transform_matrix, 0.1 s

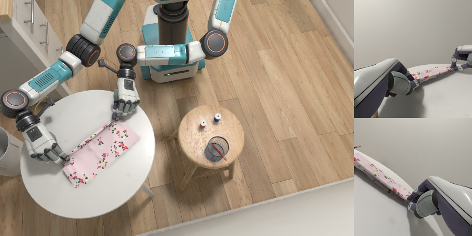R 688 -528 641, 49 23 -84, 76 36 54, 0, tips 16 44 120, 24 55 121, 7 55 122, -8 29 64, -17 31 56. L 578 -341 641, 55 -50 -67, -83 -27 -48, 0, tips 24 -51 120, 16 -57 121, 7 -34 71, -8 -28 64, -17 -31 56. Camera 937 -235 1387, -38 12 -92, 24 97 3
right matrix: -0.423 0.762 0.491 0.688 0.906 0.356 0.229 -0.528 0.000 0.541 -0.841 0.641; gripper: 0.000; thumb: 0.016 0.044 0.120; index: 0.024 0.055 0.121; middle: 0.007 0.055 0.122; ring: -0.008 0.029 0.064; little: -0.017 0.031 0.056
left matrix: -0.057 -0.833 0.550 0.578 -0.825 -0.271 -0.495 -0.341 0.562 -0.482 -0.672 0.641; gripper: 0.000; thumb: 0.024 -0.051 0.120; index: 0.016 -0.057 0.121; middle: 0.007 -0.034 0.071; ring: -0.008 -0.028 0.064; little: -0.017 -0.031 0.056

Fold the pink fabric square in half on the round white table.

right matrix: -0.422 0.762 0.491 0.688 0.906 0.355 0.229 -0.528 0.000 0.541 -0.841 0.641; thumb: 0.016 0.052 0.117; index: 0.023 0.051 0.120; middle: 0.006 0.051 0.120; ring: -0.008 0.028 0.063; little: -0.016 0.030 0.058
left matrix: -0.057 -0.833 0.550 0.577 -0.825 -0.271 -0.495 -0.342 0.562 -0.482 -0.672 0.641; thumb: 0.020 -0.077 0.103; index: 0.022 -0.027 0.107; middle: 0.007 -0.033 0.070; ring: -0.008 -0.029 0.063; little: -0.017 -0.030 0.058
